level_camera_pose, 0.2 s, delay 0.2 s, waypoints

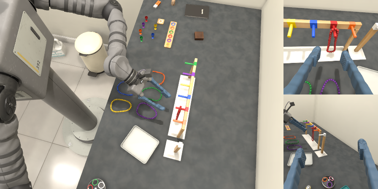R -149 661 -140, 77 7 63, 62 -34 -71, 124. L 58 771 300, 73 58 -36, -44 0 -90, 48. Camera 936, -4 92 40, 100 5 0
R463665215577507563562466429124 L515693325573558464456500410048

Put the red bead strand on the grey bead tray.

L524700320573558464456500410048
